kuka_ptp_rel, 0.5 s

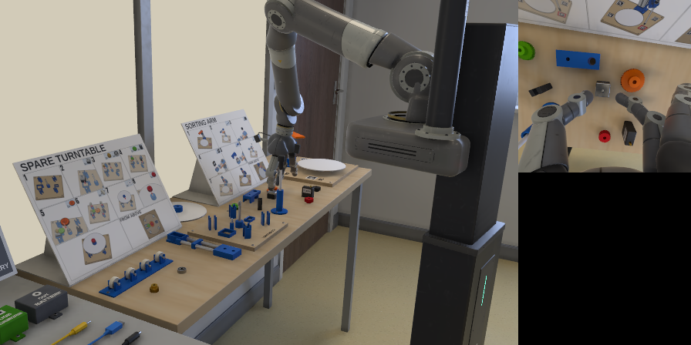R joints -15 62 -41 104 64 46 -13, 595 -149 861, 13 4 -99, 29 -96 0, 39, tips 0 -32 176, 30 121 160, 0 30 178, -30 121 160. Torso joints 884. Base. Camera -430 1189 1356, 61 -75 -27, -77 -64 3

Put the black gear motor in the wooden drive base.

PTP_REL {A1 0.71, A2 1.59, A3 1.67, A4 -0.06, A5 2.96, A6 -1.83, A7 -1.01}
GRIP(38.8)
SET_index({index_x 0.0, index_y -1.6, index_z 1.5})
SET_ring({ring_x 0.0, ring_y -1.6, ring_z 1.4})
